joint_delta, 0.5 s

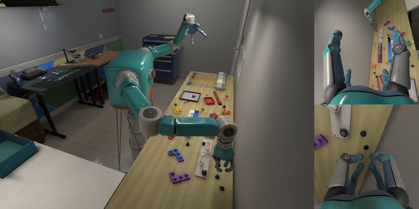R joints 48 73 -43 69 -102 83 -129, 510 -575 123, 12 -7 -99, 67 -73 13, 22, tips 0 -18 123, 18 0 123, 0 18 123, -18 0 123. L joints 72 60 -10 99 -62 81 -98, 429 177 546, 20 -89 -42, -97 -24 5, 126, tips 0 73 123, 73 0 123, 0 -73 123, -73 0 123. Torso joints 473. Base. Camera 275 -1085 745, -8 85 -52, 100 9 -2

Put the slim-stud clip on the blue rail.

R578367456178492510338501t500500500i500500500m500500500r500500500 L500500500500500500500500 B500500500
